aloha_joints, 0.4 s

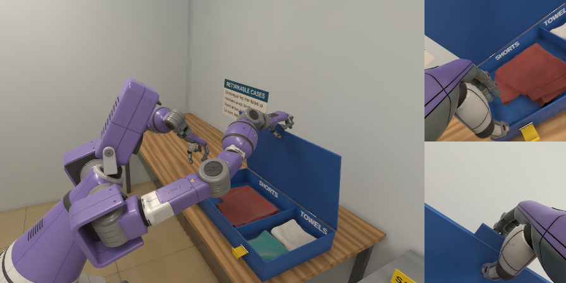R joints 141 12 -75 49 38 -53 48, 806 -68 433, 68 0 -74, 74 0 68, 44, tips 15 17 124, 23 76 125, 6 76 125, -10 40 66. L joints 142 47 -78 118 79 -94 69, 501 126 263, 0 0 -100, -100 0 0, 43, tips 14 -18 124, 24 -76 126, 7 -76 126, -10 -40 66. Torso joints 321. Base. Camera -3 -843 789, 47 80 -37, 87 -49 6
[2.486, 0.816, -1.363, 2.054, 1.371, -1.642, 1.209, 0.45, 0.014, -0.018, 0.124, 0.024, -0.076, 0.126, 0.007, -0.076, 0.126, -0.010, -0.040, 0.066, 2.452, 0.206, -1.309, 0.862, 0.664, -0.920, 0.830, 0.46, 0.015, 0.017, 0.124, 0.023, 0.076, 0.125, 0.006, 0.076, 0.125, -0.010, 0.040, 0.066, 0.321, 0.000, 0.000, 0.000]

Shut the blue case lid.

[2.485, 0.814, -1.364, 2.051, 1.369, -1.641, 1.207, 0.45, 0.015, -0.018, 0.124, 0.024, -0.076, 0.126, 0.007, -0.076, 0.126, -0.010, -0.040, 0.066, 2.451, 0.202, -1.309, 0.853, 0.665, -0.915, 0.826, 0.45, 0.015, 0.017, 0.124, 0.023, 0.076, 0.125, 0.006, 0.076, 0.125, -0.010, 0.040, 0.066, 0.321, -0.018, -0.002, 0.000]
